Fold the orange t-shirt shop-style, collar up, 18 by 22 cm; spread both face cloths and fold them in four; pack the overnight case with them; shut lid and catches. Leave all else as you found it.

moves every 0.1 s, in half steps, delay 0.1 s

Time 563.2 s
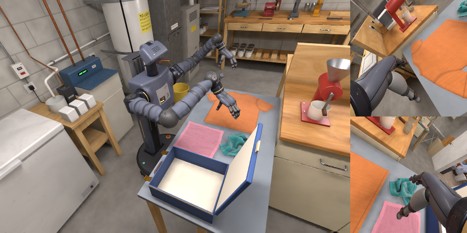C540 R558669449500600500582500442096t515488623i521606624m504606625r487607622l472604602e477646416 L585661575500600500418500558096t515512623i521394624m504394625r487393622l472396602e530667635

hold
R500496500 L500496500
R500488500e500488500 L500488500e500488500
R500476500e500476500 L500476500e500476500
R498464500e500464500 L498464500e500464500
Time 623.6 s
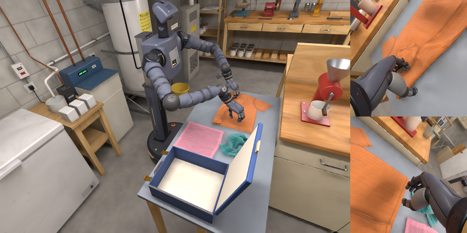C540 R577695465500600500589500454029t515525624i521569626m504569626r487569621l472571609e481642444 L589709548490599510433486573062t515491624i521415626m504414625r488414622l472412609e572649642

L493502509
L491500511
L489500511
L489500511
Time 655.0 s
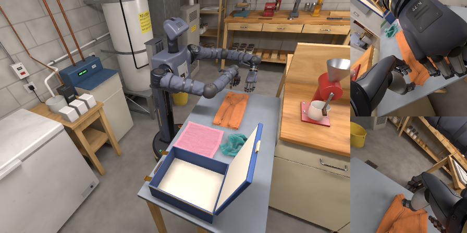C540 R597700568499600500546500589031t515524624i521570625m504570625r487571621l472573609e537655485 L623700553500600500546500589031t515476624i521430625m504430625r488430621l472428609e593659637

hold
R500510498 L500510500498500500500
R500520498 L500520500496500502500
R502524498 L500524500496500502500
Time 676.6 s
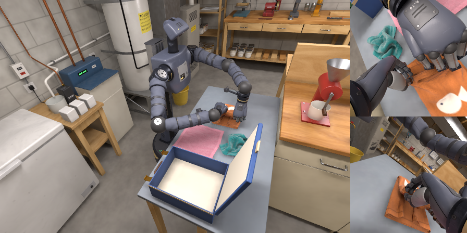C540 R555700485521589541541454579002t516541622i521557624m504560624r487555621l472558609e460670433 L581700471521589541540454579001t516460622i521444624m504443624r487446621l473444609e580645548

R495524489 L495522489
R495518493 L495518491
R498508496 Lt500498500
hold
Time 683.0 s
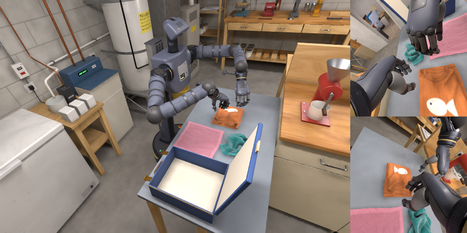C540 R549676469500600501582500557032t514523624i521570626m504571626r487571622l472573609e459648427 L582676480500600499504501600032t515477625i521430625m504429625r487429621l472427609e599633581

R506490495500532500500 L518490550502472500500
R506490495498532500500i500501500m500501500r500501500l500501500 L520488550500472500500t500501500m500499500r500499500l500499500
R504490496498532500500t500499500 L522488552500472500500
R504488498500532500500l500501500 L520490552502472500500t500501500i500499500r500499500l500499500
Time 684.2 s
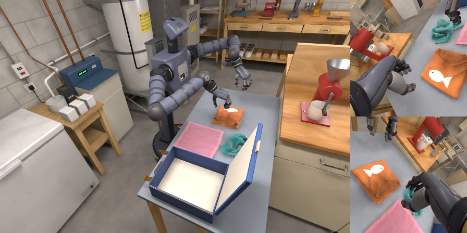C540 R552668466500600500599500485037t515521624i521573626m504573626r487574622l472575609e463642427 L595668514500600500441500581038t515480624i521427626m504427626r487426621l472425609e601625613

R504490496500532502500 L520490552502472500500
R504490496498532502500t500499500m500501500r500501500l500501500 L520488552500472500500i500499500m500499500r500499500
R506488495498532500500 L518488552500472500500
R506490497500530500500 L518490548500474500500
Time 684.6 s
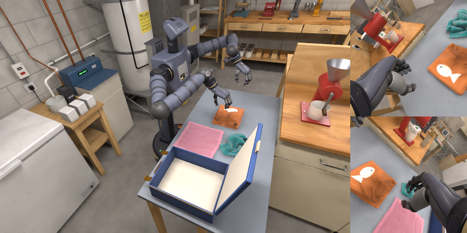C540 R553666465500600500593500464039t515520624i521573626m504574626r487574622l472576609e467641427 L599666524500600500427500569039t515480624i521426626m504426626r487426621l472424609e600624620

R502494498500520500500 L511494529502484500500
R500498498 L503498510502494500500
hold
hold
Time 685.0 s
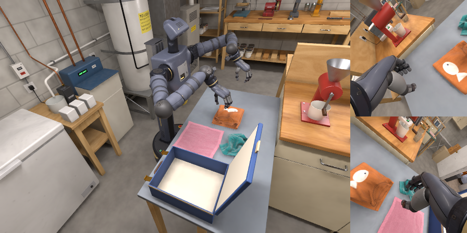C540 R554665465500600500588500453039t515520624i521573626m504574626r487575622l472576609e471640427 L601665530500600500421500561039t515480624i521426626m504426626r487425621l472424609e599624624

B500500501
B500500507
B500500518
B500500532
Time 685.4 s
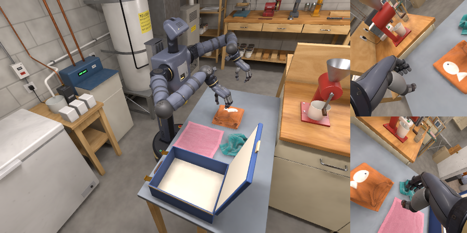C540 R555665465500600500589500455039t515520624i521573626m504574626r487575622l472576609e472640427 L601665531500600500420500560039t515480624i521426626m504426626r487425621l472424609e599624624

R502500504 L502500502 B500500544
L502500504 B500500555
R502498504 B500500563
B500500570
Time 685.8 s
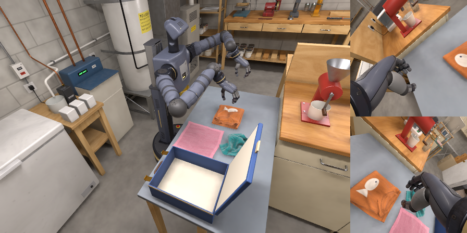C540 R568665478500600500595500468039t515520624i521573626m504574626r487575622l472576609e489640428 L605665549500600500412500548039t515480624i521426626m504426626r487425621l472424609e591624639

L498500502 B500500574
B500500576
R500500502 B499500576
B499500574
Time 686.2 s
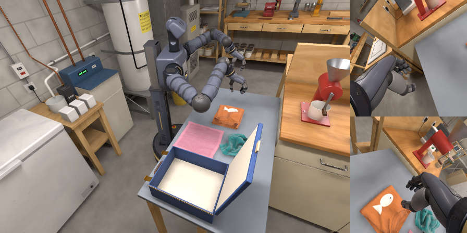C540 R586665501500600500599500489039t515520624i521573626m504574626r487575622l472576609e519640434 L606665578500600500404500528039t515480624i521426626m504426626r487425621l472424609e572624663

B500500570
B500500562
R500500498 B500500553
B500500542
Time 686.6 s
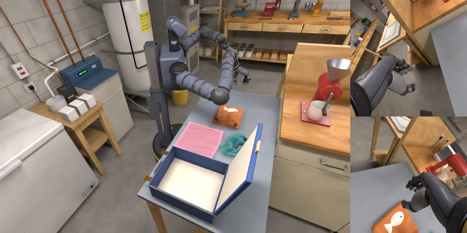C540 R597665524500600500600500509039t515520624i521573626m504574626r487575622l472576609e545640446 L601665604500600500400500508039t515480624i521426626m504426626r487425621l472424609e550624681

L500498498 B500500531
R500500496 B499500517
L502500496 B498500506
R498500496 B492500500
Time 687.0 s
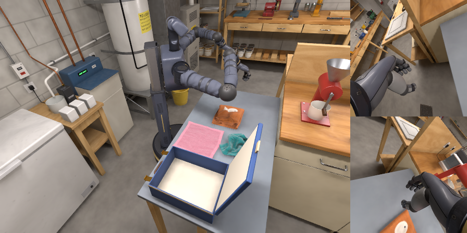C540 R599665534500600500599500517039t515520624i521573626m504574626r487575622l472576609e556640453 L597665614500600500400500500039t515480624i521426626m504426626r487425621l472424609e538624687

B481500499
B470500500
B460500502
B451500502
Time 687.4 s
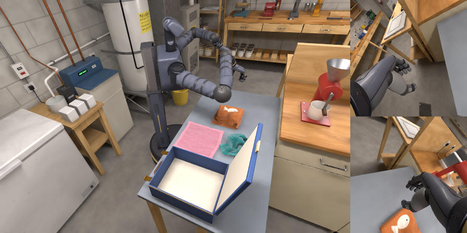C540 R590665532500600500599500517039t515520624i521573626m504574626r487575622l472576609e549640452 L589666612500600500400500501039t515480624i521426626m504426626r487425621l472424609e532624686

B444500502
L498498498 B438500501
B434500501
B433500500
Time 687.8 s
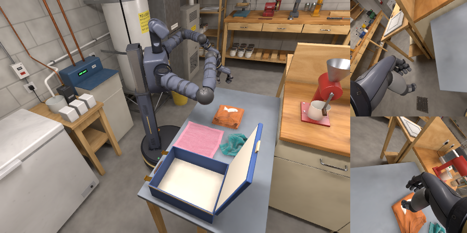C540 R565665530500600500599500517039t515520624i521573626m504574626r487575622l472576609e526640450 L564665610500600500400500500039t515480624i521426626m504426626r487425621l472424609e508624684

B433500500
B435500500
B439500500
B445500500
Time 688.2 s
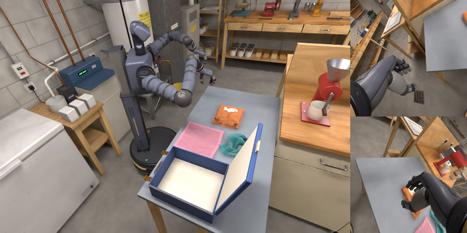C540 R537665528500600500599500517039t515520624i521573626m504574626r487575622l472576609e497640448 L535665608500600500400500500039t515480624i521426626m504426626r487425621l472424609e480624682

B452500500
B461500500
B471500500
B481500500
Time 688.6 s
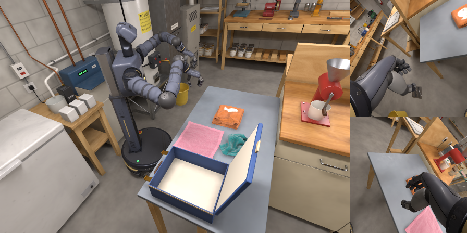C540 R517665526500600500599500517039t515520624i521573626m504574626r487575622l472576609e476640446 L515665606500600500400500500039t515480624i521426626m504426626r487425621l472424609e459624680

hold
B499500495
B501500486
B500500475
